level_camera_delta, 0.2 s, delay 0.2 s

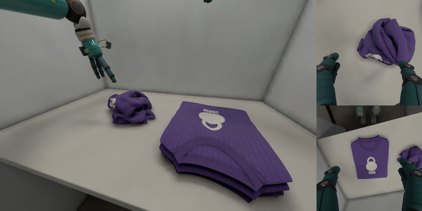R 150 -101 204, 0 100 1, -91 0 42, 126, tips 0 -75 146, 12 74 147, -12 74 147. L -240 86 496, 18 97 19, 72 0 -70, 126, tips 0 75 145, 12 -74 147, -12 -74 147. Base. Head 25 25. Camera 269, 0 42 91, 100 0 0

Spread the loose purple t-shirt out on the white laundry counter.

R500500500 L497513511499503500489t500490501i500507500m500507500 B500500500
